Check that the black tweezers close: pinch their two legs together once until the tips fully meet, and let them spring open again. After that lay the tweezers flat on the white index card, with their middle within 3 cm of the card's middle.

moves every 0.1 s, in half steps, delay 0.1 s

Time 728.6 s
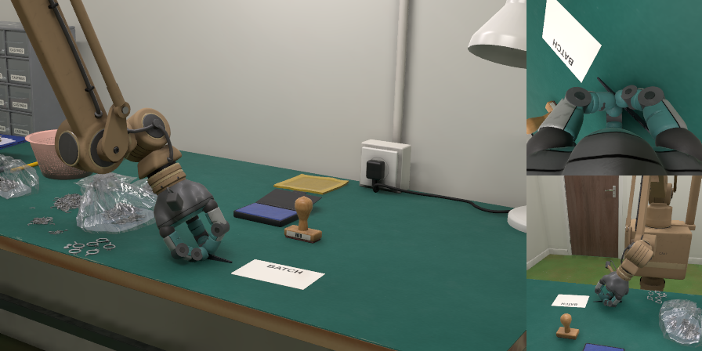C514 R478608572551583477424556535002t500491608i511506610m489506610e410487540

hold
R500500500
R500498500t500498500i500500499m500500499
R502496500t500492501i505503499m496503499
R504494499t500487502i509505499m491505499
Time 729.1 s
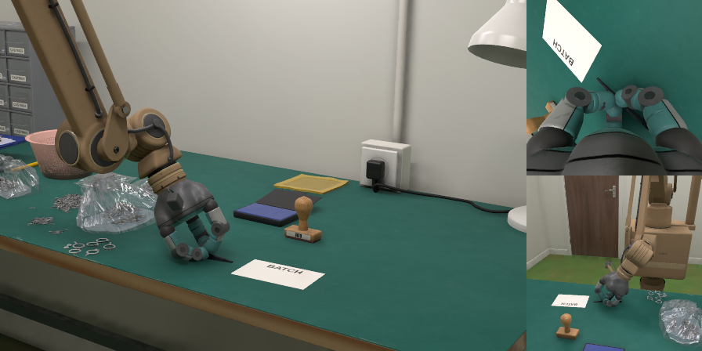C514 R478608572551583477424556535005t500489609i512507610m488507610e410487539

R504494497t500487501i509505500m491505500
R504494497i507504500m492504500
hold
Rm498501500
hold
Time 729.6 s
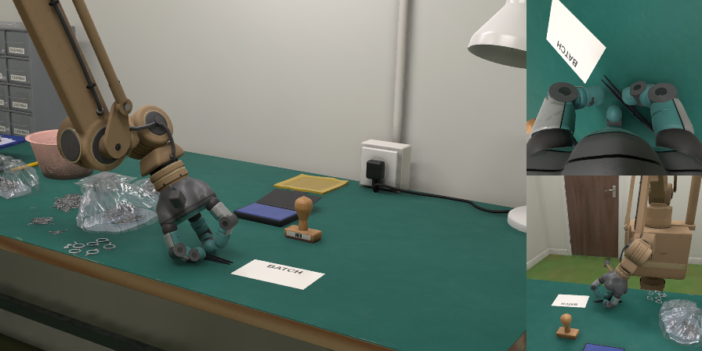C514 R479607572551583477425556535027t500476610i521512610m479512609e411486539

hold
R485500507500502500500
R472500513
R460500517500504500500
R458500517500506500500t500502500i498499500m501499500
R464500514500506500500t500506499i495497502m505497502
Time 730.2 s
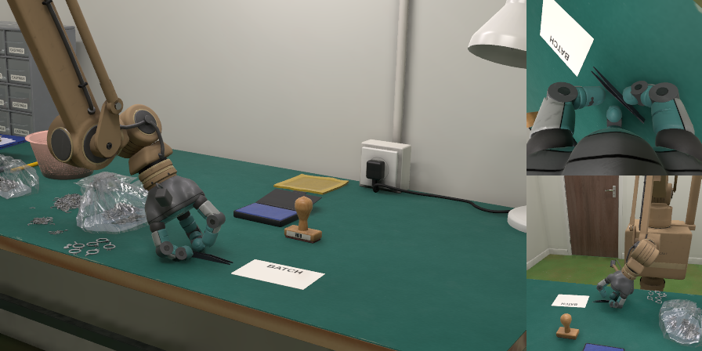C514 R472607575550583475426556537027t500476610i521512610m479512609e407486542

R471500511
R483500507t500505500i494497502m506497502
R492502503t500505500i494497500m506497500
R498504500t500505500i495497499
R498504500t500505500m504498499
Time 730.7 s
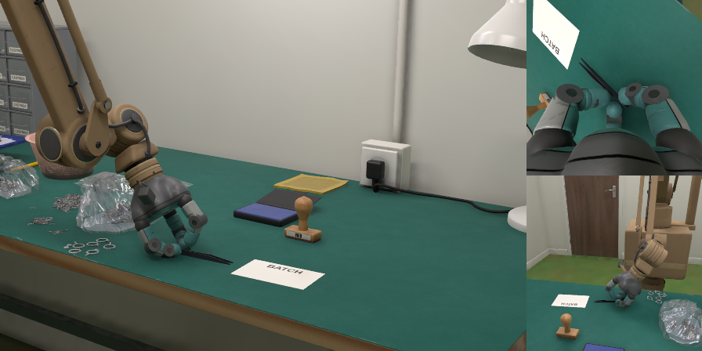C514 R468608577550583475426556538011t500484610i514508612m486508612e405486543

Rt500505500i497498499m503498499
R498502502t500505500i497498499m503498499
R498502502t500505499i497498499m503498498
R498502500t500504498i497498498m504498498
Rt500500499i499500499m501500499
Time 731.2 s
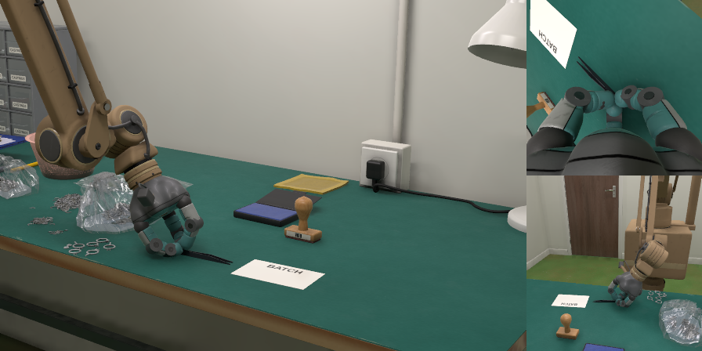C514 R467608577550583475426556538002t500490610i510506611m489506611e405486544

Rt500501499i498499498m503499498
R500496500t500501499
R500488500
R500480500
R500476498
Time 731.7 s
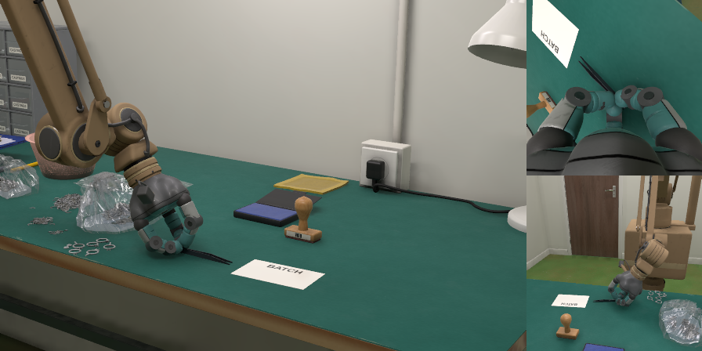C514 R467606577550583475426556538002t500490609i510506611m490506611e404484543

R502468498
R504458497
R507454495
R511454494
R515462491
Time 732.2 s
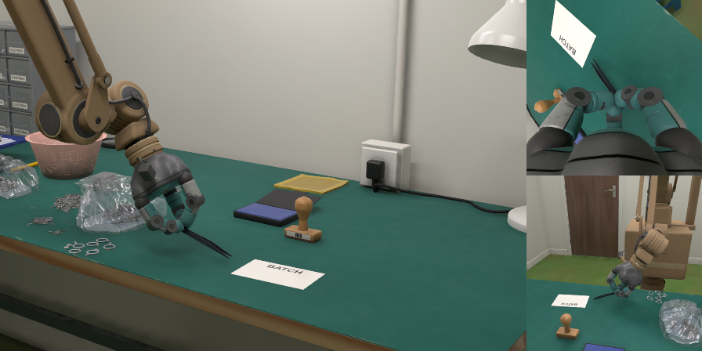C514 R469596576549583475426556538002t500490609i510506611m490506611e402476539

R515472491
R509486494
hold
hold
R515498491500502498500
R533494482
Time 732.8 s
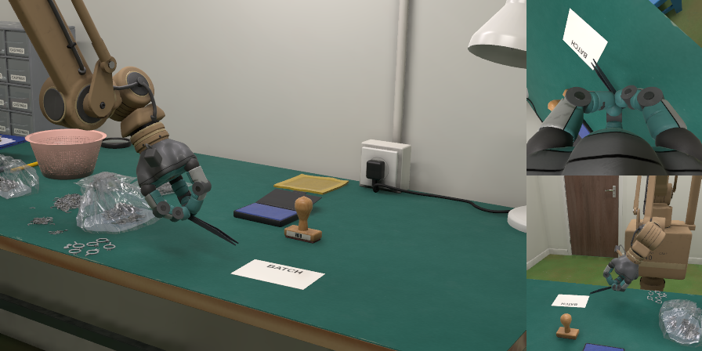C514 R471592575549583475426556538002t500490609i510506611m490506611e402474537

R548494475500502500500
R556494470500504500500
R567498464
R576504460500502500500
R576516460500502500500
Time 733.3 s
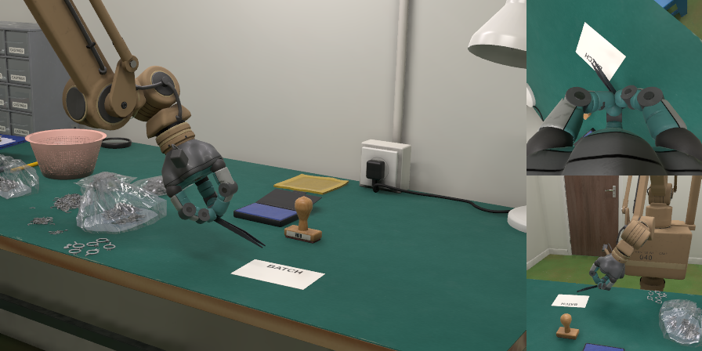C514 R486591567549583473427556540002t500490609i510506611m490506611e410476531

R567530464
R548546473
R528554485500502500500
R511550494
R502542498
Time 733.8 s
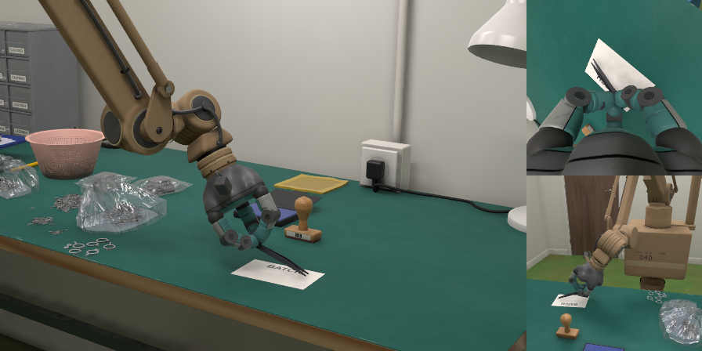C514 R499602560548583472428556541002t500490609i510506611m490506611e419487531

R498530498
R498522500
hold
hold
R500500500
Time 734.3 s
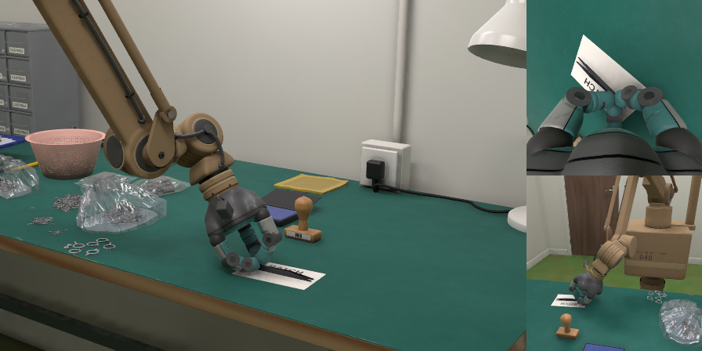C514 R499608560548583472428556541002t500490609i510506611m490506611e420491532

hold
hold
R500498500t500497499i501500498m499500498
Rt500491500i506504499m494504499
R502496498t500487501i510506501m489506501
R504494497t500488501i509505500m491505500
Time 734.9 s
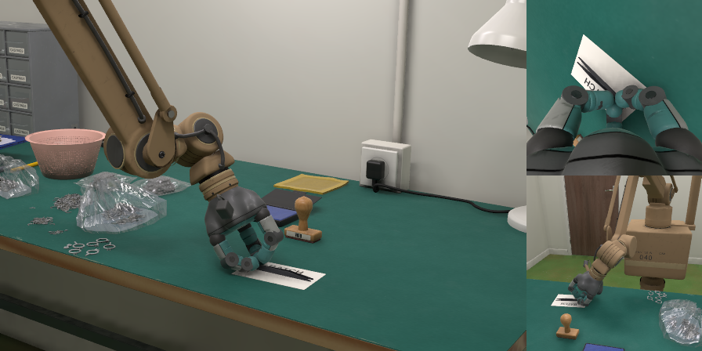C514 R499608560548583472428556541012t500483609i514508609m486508610e420491532

R506494497m493504500
R504492497t500497500
R502486498i502501500
R498476500t500499500i502501500
R490462504t500496500i504503500m496502500
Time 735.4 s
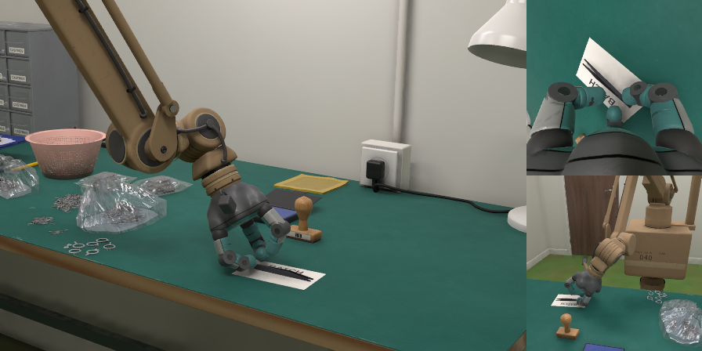C514 R500605560548583472428556541027t500476610i520512609m479512610e420488531

R483450509502502498500t500492500i507504500m493504500
R474438515t500490501i509505501m491505501
R465430520t500488504i511506504m489506504
R453426524t500488506i511506506m489506506
R448426529t500488508i511506508m489506508
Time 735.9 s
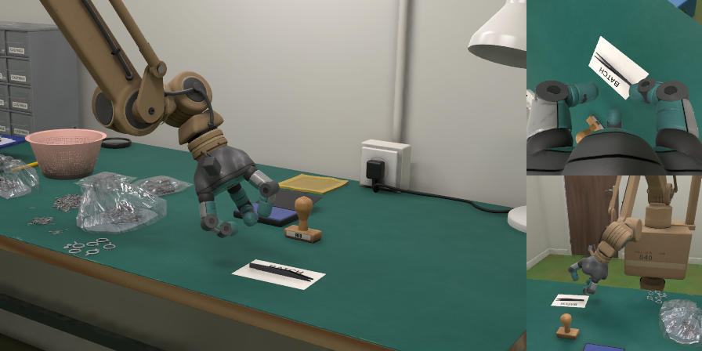C514 R492588564549583472429556542052t500463613i531518612m469518613e411475529

R450436529
R455446524i505503504m495503504
R463458521498498502500
R472470515
R485484509
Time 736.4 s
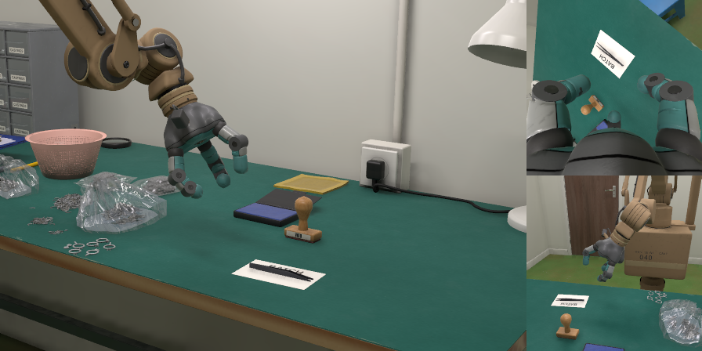C514 R481575571548583472428556541069t500455619i539522619m461522619e401465528

hold
hold
hold
hold
hold
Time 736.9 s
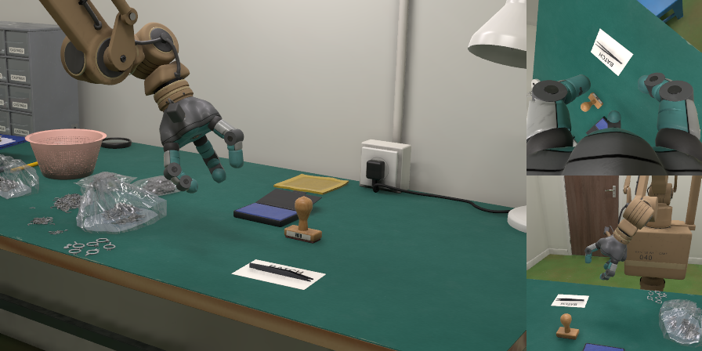C514 R480574571548583472428556541070t500454619i539523619m461523619e401465528

hold
hold
hold
hold
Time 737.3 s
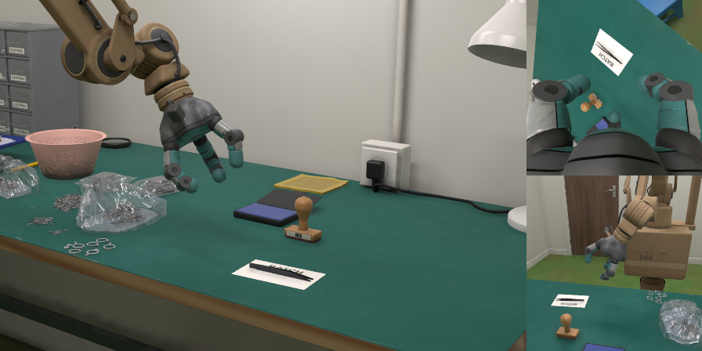C514 R481574571548583472428556541070t500454619i539523619m461523619e401465528

hold
hold
hold
hold
hold
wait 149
done
